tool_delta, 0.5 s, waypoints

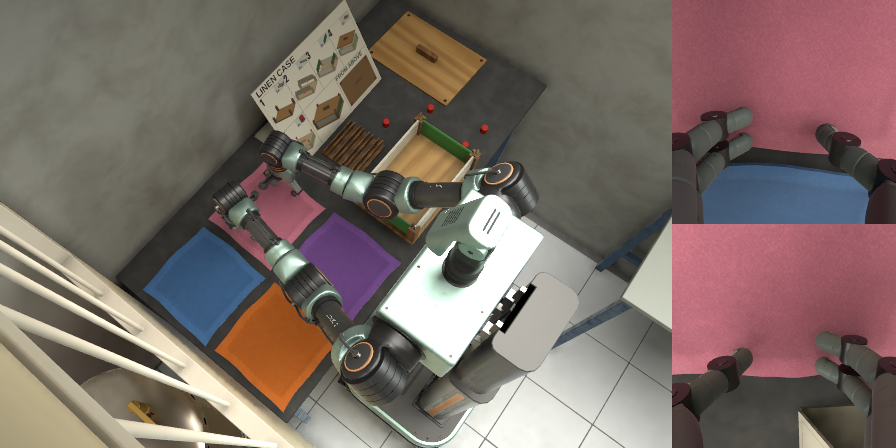R -190 1532 744, -1 100 1, -78 -1 62, 50, tips 0 -34 145, 12 33 147, -12 33 146. L -300 1531 603, -1 100 1, 78 2 -62, 50, tips 0 34 145, 12 -33 147, -12 -33 146. Base. Camera 2368, -2 93 38, 100 2 0

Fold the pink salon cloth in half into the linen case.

R501496510500500500501t500500500i500500500m500500500 L498499513500500499501t500500500i500500500m500500500 B500500500
